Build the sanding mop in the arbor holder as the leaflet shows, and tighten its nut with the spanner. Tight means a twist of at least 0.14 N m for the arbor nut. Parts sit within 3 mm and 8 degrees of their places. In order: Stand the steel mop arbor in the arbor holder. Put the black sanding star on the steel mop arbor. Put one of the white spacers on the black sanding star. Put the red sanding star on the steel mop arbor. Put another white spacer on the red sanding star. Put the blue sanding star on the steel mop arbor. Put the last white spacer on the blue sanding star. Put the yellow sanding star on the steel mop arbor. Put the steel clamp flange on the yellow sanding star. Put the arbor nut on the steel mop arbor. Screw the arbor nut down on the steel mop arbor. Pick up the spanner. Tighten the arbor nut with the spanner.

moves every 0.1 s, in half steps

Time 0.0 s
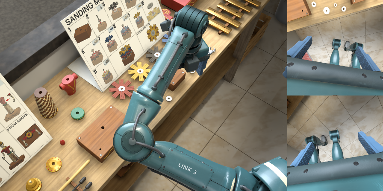C556 R640695408500600500592500539110e707673410 L537677383500600500592500539110e505654323

hold
B502501504
B508505515
B516510531
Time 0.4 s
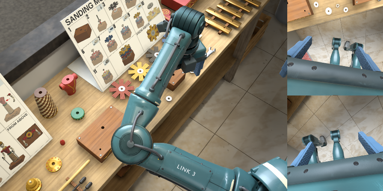C556 R635695409500600500591500541110e704673412 L533677381500600500591500541110e504654322

B523515546
B529519557
B533522565
B536524571
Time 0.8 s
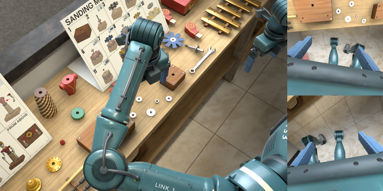C556 R603695416500600500582500557110e673673430 L508677370500600500582500557110e490654308

B536524572
B535524571
B532521564
B528518555
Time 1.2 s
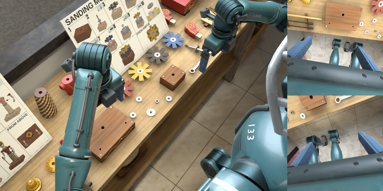C556 R565695417500600500569500572110e630673445 L481677352500600500569500572110e477654287

B522514544
B515510531
B507505514
hold
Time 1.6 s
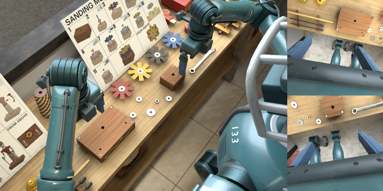C556 R551695415500600500563500577110e609673448 L473677344500600500563500577110e472654276

hold
hold
hold
R501504510502514498460e506488503 L489500488e502492484
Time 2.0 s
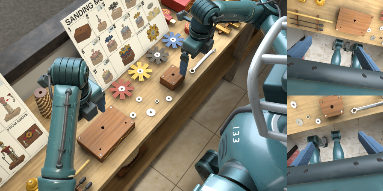C556 R552695415500600500563500577110e610673448 L473677345500600500563500577110e472654277

R501510524507530495460e514474504 L479500473e507484467
R502514543511552491460e520458503 L466500455e511480447
R505520555516570490460e522442505 L454500441e514480439
R505524565518582488460e518436500 L448500434e517484438
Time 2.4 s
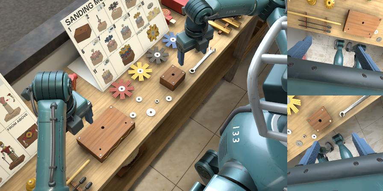C556 R553698423507600507587491549081e614664449 L466677336500600500563500577110e475650267

R505524567518588486460e508440497 L452500439e518486446
R507524570518592486460e499442494 L462500452e513492461
R507524568520590487500e491452493 L474500468
R505524567520588489500e485468494 L488500484
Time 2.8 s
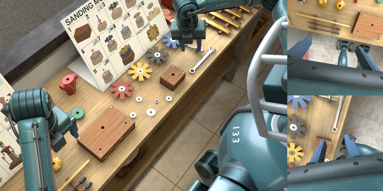C556 R554704439525596509594477475040e614652448 L457677325500600500563500577110e477649258

R505524565520588489500e478484495
R505524565520590487500e474498496 L500500500
R505526563520590487500e472506496
R504526561520590487500e469498494
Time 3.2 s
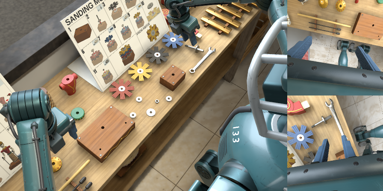C556 R555710453539592500554477419032e608651447 L457677325500600500563500577110e477649258

R504524561520590487500e465500493
R500522559520590489500e467508493
R501524553520588489500
R501516536520588487500
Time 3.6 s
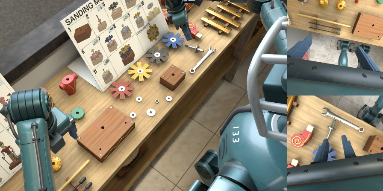C556 R556714465543589484489487401032e601653446 L457677325500600500563500577110e477649258

R501516522518586486500
R507536525516568490500
R516558532511546493500
R519558521506530497500
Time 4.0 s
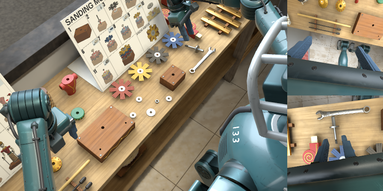C556 R558723471539588473446498416032e597659445 L457677325500600500563500577110e477649258

R516542502504516499500
R511524495502508500500
R504512499
hold
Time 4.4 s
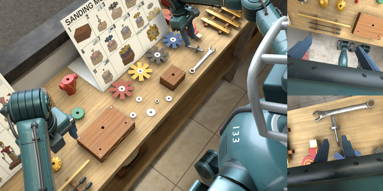C556 R560728470538588472441499419032e600661446 L457677325500600500563500577110e477649258

hold
hold
R508514489
R515530480
R517536482
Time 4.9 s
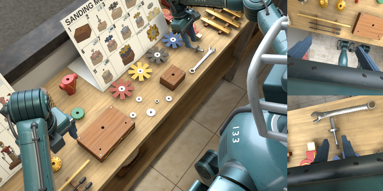C556 R561731468538588472441500419032e602662447 L457677325500600500563500577110e477649258

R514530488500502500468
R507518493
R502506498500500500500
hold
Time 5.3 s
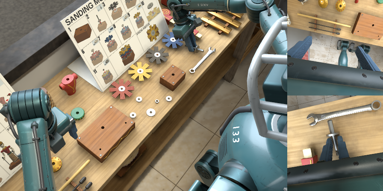C556 R563735467538588472440500420014e604664447 L457677325500600500563500577110e477649258

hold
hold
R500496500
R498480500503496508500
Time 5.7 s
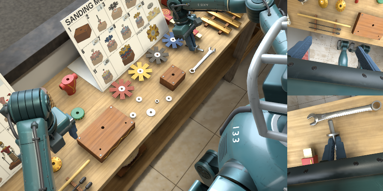C556 R563735467538588472441500420006e604664447 L457677325500600500563500577110e477649258

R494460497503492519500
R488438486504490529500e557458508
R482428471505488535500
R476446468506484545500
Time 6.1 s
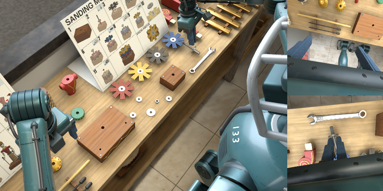C556 R560721463518596479449491414005e616656449 L457677325500600500563500577110e477649258

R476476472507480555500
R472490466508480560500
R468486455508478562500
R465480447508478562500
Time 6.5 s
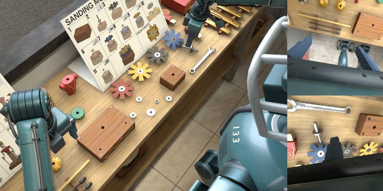C556 R554719456483597485468481407000e636657448 L457677325500600500563500577110e477649258

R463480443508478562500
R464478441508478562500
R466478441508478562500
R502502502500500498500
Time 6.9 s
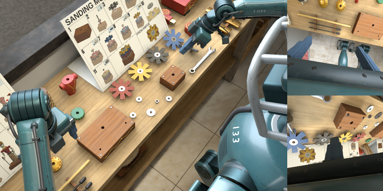C556 R547714443443581486493479403000e651662443 L457677325500600500563500577110e477649258

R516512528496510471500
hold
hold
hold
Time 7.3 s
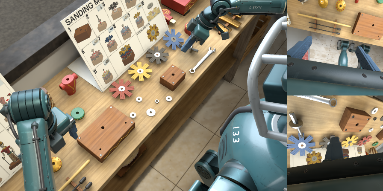C556 R549715447454588487486478403000e648661445 L457677325500600500563500577110e477649258

R501500510500502488532
R503500523497506475500
R504500541496510457500
R510504556496514441500
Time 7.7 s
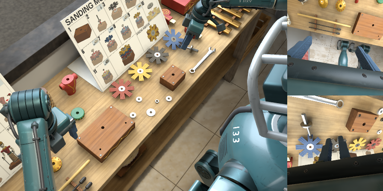C556 R550715453475596486476480405022e639659447 L457677325500600500563500577110e477649258

R512512560495516431500e373466513
R514520556494518425500e356476502
R513524550494516426500
R512528542495514435500
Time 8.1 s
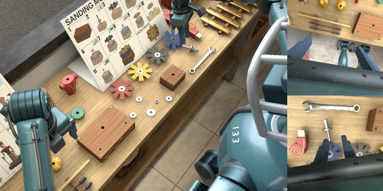C556 R552719465524595480457492410032e611655448 L457677325500600500563500577110e477649258

R508522529498510453500
R506514517500506470500
R505508511500504484500
hold
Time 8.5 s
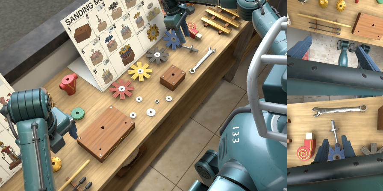C556 R554722468541588477452499412032e595659444 L457677325500600500563500577110e477649258

R500502502500500498500
hold
hold
hold
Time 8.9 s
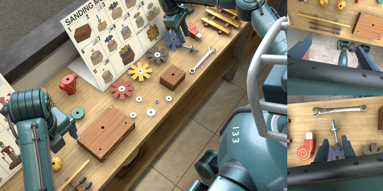C556 R553722468542588477452500412032e594659444 L457677325500600500563500577110e477649258

R504518499505500507500
R509534495508500513500
R511542493508500517500
R511544493508500517500
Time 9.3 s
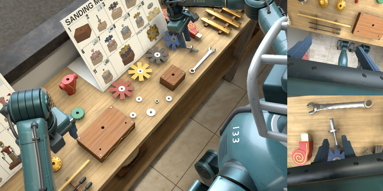C556 R555729467533593482452500412032e601660447 L457677325500600500563500577110e477649258

R511538493
R509530493501500504468
R505516497
hold
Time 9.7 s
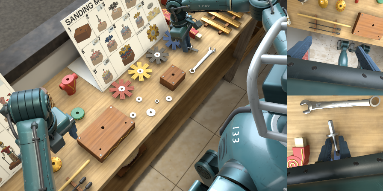C556 R557735466530594484452500412015e606662448 L457677325500600500563500577110e477649258

R500500500
hold
hold
R500496500
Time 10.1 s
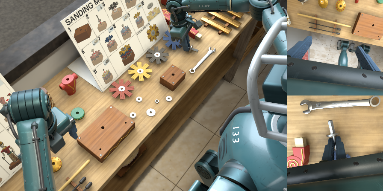C556 R557735466530594484452500412006e606662448 L457677325500600500563500577110e477649258

R498478500499496508500
R494454497499490520500
R486434482500486530500
R481430465499484540500
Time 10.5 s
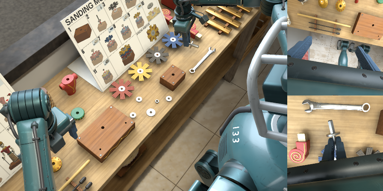C556 R555724464515598486460493409006e614658449 L457677325500600500563500577110e477649258

R477450463497478550500
R477474464496472560500
R474484456495472564500
R471482444495472564500e586516488
